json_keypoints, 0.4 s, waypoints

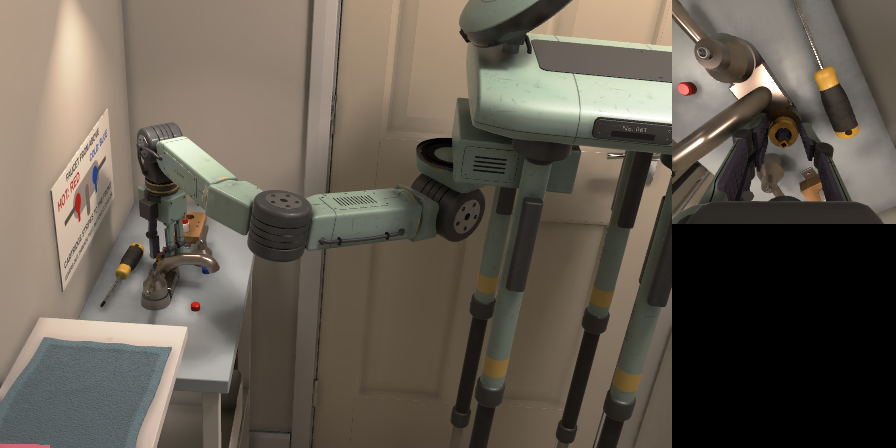R 769 -16 48, 1 0 -100, 87 -50 1, 42. Camera 332 1394 954, 6 -87 -49, -99 -10 6
{"arm": {"points": [768.4, -16.0, 167.9, 742.3, -1.0, 47.7, 796.3, -31.9, 48.2]}}

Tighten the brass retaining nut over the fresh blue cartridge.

{"arm": {"points": [768.6, -18.1, 168.1, 738.5, -20.7, 47.8, 800.4, -15.3, 48.3]}}
